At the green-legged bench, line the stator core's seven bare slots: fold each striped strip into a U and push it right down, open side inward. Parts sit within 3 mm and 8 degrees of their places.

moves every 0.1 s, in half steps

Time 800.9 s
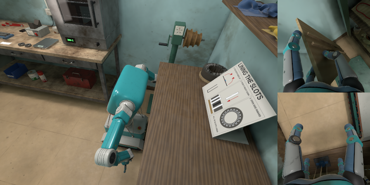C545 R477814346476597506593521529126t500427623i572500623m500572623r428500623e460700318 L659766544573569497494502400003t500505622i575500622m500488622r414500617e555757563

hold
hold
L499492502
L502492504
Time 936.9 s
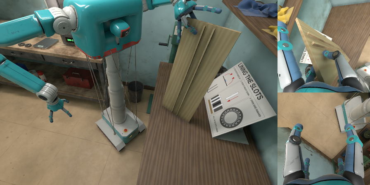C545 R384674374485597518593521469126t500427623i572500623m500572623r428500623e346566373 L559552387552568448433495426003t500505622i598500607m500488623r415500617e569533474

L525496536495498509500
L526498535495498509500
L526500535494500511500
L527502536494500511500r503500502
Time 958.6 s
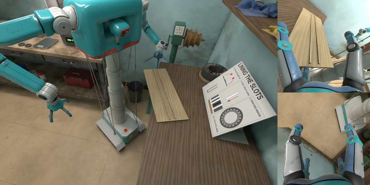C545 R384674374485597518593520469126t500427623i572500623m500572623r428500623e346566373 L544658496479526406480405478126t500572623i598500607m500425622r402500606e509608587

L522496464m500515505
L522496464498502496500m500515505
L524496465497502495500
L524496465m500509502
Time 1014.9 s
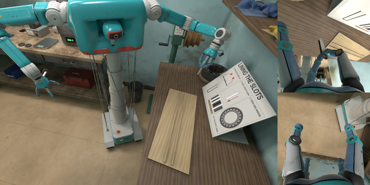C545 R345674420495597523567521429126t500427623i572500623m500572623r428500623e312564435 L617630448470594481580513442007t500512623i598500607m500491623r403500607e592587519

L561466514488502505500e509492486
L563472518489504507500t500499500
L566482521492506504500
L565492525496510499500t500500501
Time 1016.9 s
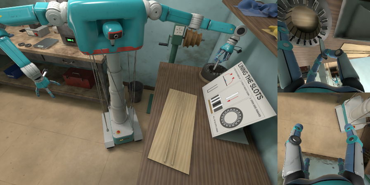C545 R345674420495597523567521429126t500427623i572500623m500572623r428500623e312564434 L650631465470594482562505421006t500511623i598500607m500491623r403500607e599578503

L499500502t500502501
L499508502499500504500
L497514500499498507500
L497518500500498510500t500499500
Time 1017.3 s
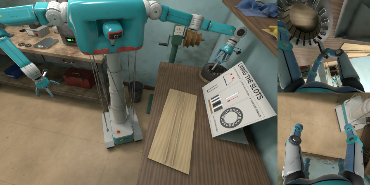C545 R345674420495597523567521429126t500427623i572500623m500572623r428500623e312564434 L650633465467593481562506422008t500513624i598500607m500492623r403500607e599579501

L496516502500498510500t500498499
L496516502500498510500t500497499m500499500
L497516503501498508500
Lt500497499
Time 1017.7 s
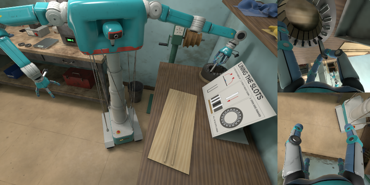C545 R345674420495597523567521429126t500427623i572500623m500572623r428500623e312564434 L649637466460590480563511423007t500511623i598500607m500491623r403500607e600580494

L499500502t500499499
Lt500501500m500501500
Lt500502500
L500498500t500502500
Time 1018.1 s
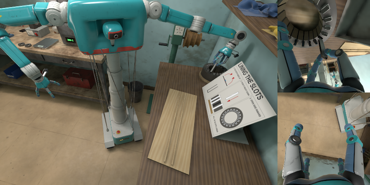C545 R345674420495597523567521429126t500427623i572500623m500572623r428500623e312564434 L648637466460590480563511423008t500512623i598500607m500491624r403500607e600580494

hold
hold
Lt500499500
hold
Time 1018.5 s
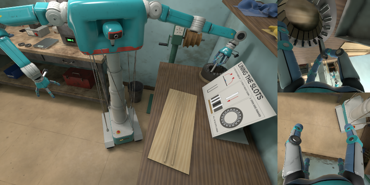C545 R345674420495597523567521429126t500427623i572500623m500572623r428500623e312564434 L648637466460590480563511423009t500513623i598500607m500491624r403500607e600580494

hold
Lm500502499
Lt500499500
hold
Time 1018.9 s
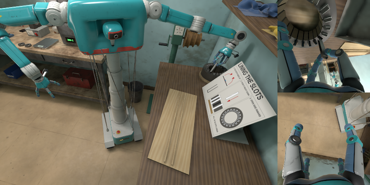C545 R345674420495597523567521429126t500427623i572500623m500572623r428500623e312564434 L648637466460590480563511423008t500512623i598500607m500491623r403500607e600580494

Lm500502499
hold
Lt500499500
hold
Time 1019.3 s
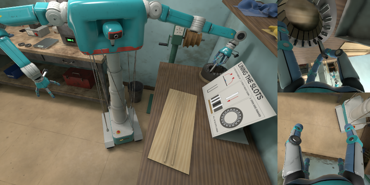C545 R345674420495597523567521429126t500427623i572500623m500572623r428500623e312564434 L648637466460590480563511423007t500512624i598500607m500492623r403500607e600580494

hold
Lm500501500
Lt500498500
hold
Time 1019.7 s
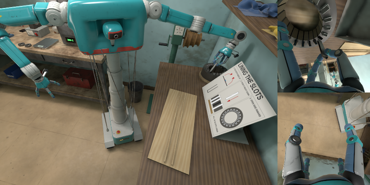C545 R345674420495597523567521429126t500427623i572500623m500572623r428500623e312564434 L648637466460590480563511423006t500511624i598500607m500492623r403500607e600580494

hold
Lt500497499m500500499
hold
Lm500499500
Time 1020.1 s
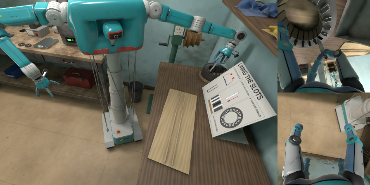C545 R345674420495597523567521429126t500427623i572500623m500572623r428500623e312564434 L648637466460590480563511423005t500510624i598500607m500491623r403500607e600580494

Lt500500499
Lm500501500
L499498502496502499500
L499500502491504498500t500501500
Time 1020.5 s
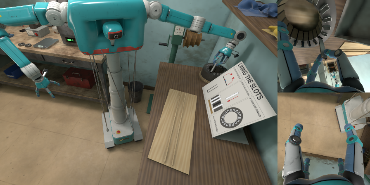C545 R345674420495597523567521429126t500427623i572500623m500572623r428500623e312564434 L648638466461590479562509422006t500510623i598500607m500491624r403500607e600580494

L500502503491504498500
Lm500502500
L500498500t500499500
Lm500502499
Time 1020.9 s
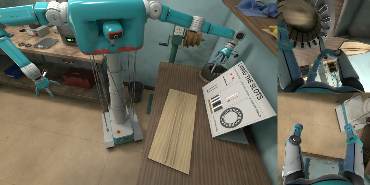C545 R345674420495597523567521429126t500427623i572500623m500572623r428500623e312564434 L648638466461589477561506421006t500511623i598500607m500491624r403500607e600580496

Lm500501499
Lt500498500
Lm500499500
hold
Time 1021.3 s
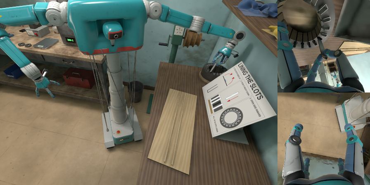C545 R345674420495597523567521429126t500427623i572500623m500572623r428500623e312564434 L648638466461589477561506421006t500510624i598500607m500491624r403500607e600580496

Lt500498499
L499500502497496500500t500500499m500502499
L499500502494490498500t500501500
L500502503495490496500t500501500
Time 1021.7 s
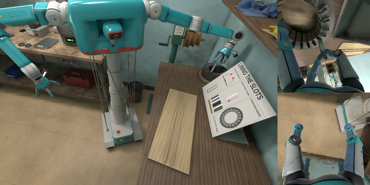C545 R345674419495597523567521429126t500427623i572500623m500572623r428500623e312564434 L649638466463589474564504423006t500510623i598500607m500491623r403500607e599581499

L500502503498494499500m500502499
L502502501500494500500
L503500503502492501500t500500499
L503500505500492500500t500499499m500501500
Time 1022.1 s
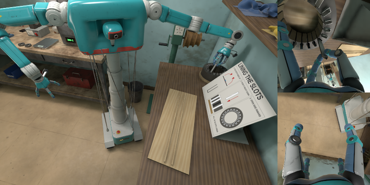C545 R345674419495597523567521429126t500427623i572500623m500572623r428500623e312564434 L649639466464589472568504427006t500511623i598500607m500491623r403500607e599582501

L502498504500496500500
L500498503t500498500
hold
hold
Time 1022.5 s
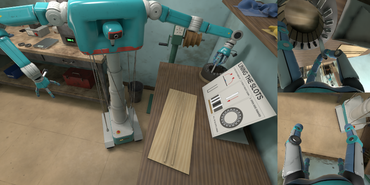C545 R345674420495597523567521429126t500427623i572500623m500572623r428500623e312564434 L649639467465589471569504428005t500510623i598500607m500491624r403500607e599582501

Lm500502499
hold
hold
Lt500500499
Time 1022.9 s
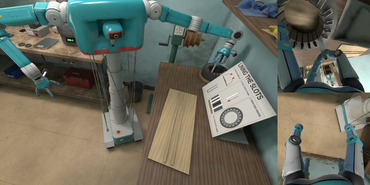C545 R345674420495597523567521429126t500427623i572500623m500572623r428500623e312564434 L649639467465589471569504428005t500510623i598500607m500491623r403500607e599582501

Lt500501500
L500498500502502501500
L500498500503504505500
L501496498503504505500
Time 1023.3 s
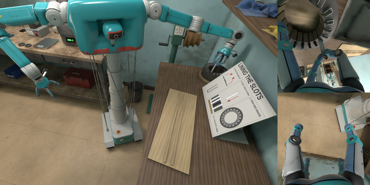C545 R345674420495597523567520429126t500427623i572500623m500572623r428500623e312564434 L649639467462589473568506427006t500511623i598500607m500492623r403500607e599581498

L501498498502502504500
hold
L499498502499500502500
hold
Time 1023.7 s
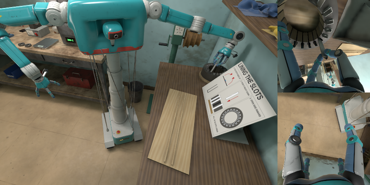C545 R345674420495597523567521429126t500427623i572500623m500572623r428500623e312564434 L649639467461588473567507426006t500511623i598500607m500492623r403500607e600580493

hold
L500498500
hold
hold
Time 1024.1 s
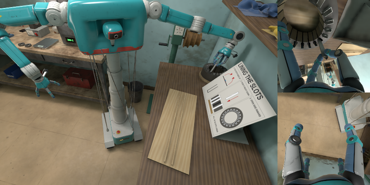C545 R345674420495597523567521429126t500427623i572500623m500572623r428500623e312564434 L649639467461588473567507426006t500511623i598500607m500492623r403500607e600580493

L500494503
L500492500
L495496496494502498500
L491498495487502497500
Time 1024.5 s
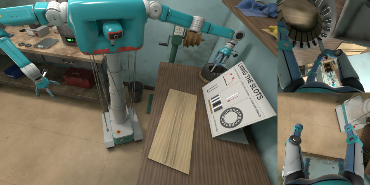C545 R345674419495597523567521429126t500427623i572500623m500572623r428500623e312564434 L649639466461588471567505425006t500511623i598500607m500492623r403500607e600580495

L493502499
L499506502494500501500
hold
hold
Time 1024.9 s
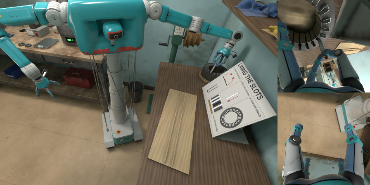C545 R345674419495597523567521429126t500427623i572500623m500572623r428500623e312564434 L649640466461586468567502425006t500511623i598500607m500492623r403500607e599582498

L499498502
hold
hold
hold
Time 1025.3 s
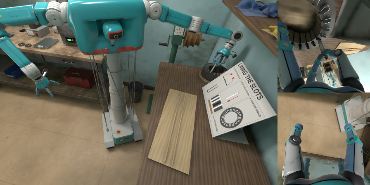C545 R345674420495597523567521429126t500427623i572500623m500572623r428500623e312564434 L648639466461586468567502425006t500511623i598500607m500492623r403500607e599582498

hold
hold
L500498503500494497500
L501496506498488496500
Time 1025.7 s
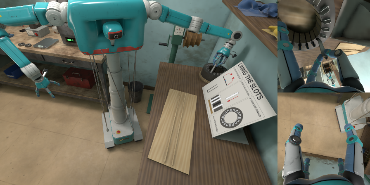C545 R345674419495597523567521429126t500427623i572500623m500572623r428500623e312564434 L649640466464587467569501427006t500511623i598500607m500492623r403500607e599582500

L501496508500486497500
L502496507501488498500
hold
hold
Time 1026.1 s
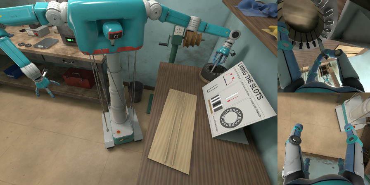C545 R345674420495597523567521429126t500427623i572500623m500572623r428500623e312564434 L649639467467587465573500432006t500511623i598500607m500492623r403500607e598583506

hold
L502498501
hold
hold
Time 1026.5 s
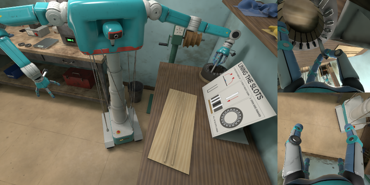C545 R345674420495597523567521429126t500427623i572500623m500572623r428500623e312564434 L649639467467587465573500432006t500511623i598500607m500492623r403500607e598583505

hold
L502498501500502500500
L500502500
L498504499501502498500
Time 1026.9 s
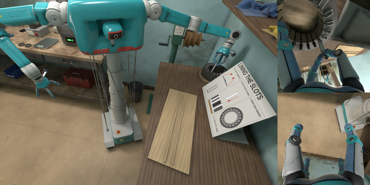C545 R345674420495597523567521429126t500427623i572500623m500572623r428500623e312564434 L649640467466587465573500431006t500511623i598500607m500492623r403500607e598583504

L497506497504502495500
L496506499504502493500
L496504499
hold
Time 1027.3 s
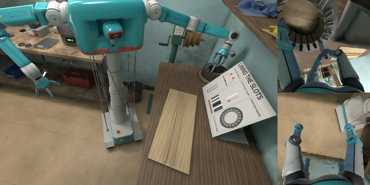C545 R345674420495597523567521429126t500427623i572500623m500572623r428500623e312564434 L649641467469589467572499431006t500511623i598500607m500492623r403500607e597584507

hold
L497504497503502497500
L495510496505502494500
L494512498509502492500e490512512
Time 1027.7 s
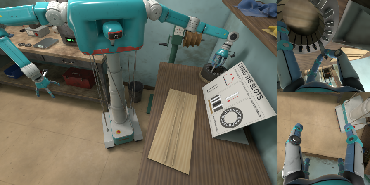C545 R345674420495597523567521429126t500427623i572500623m500572623r428500623e312564434 L648643466472591470571499430006t500511623i598500607m500492623r403500607e597584508

L495510496509502489500
L495508496509500489500
L495508496509500489500
L496508499512500489500
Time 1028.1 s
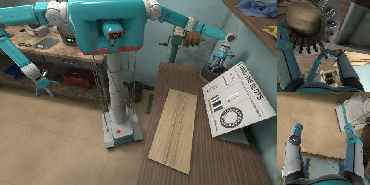C545 R345674420495597523567521429126t500427623i572500623m500572623r428500623e312564434 L648645466479595477571499429006t500511623i598500607m500492623r403500607e595586511

L497508497510500488500
L497508497512500486500
L495508496510500488500
L496508499510500491500
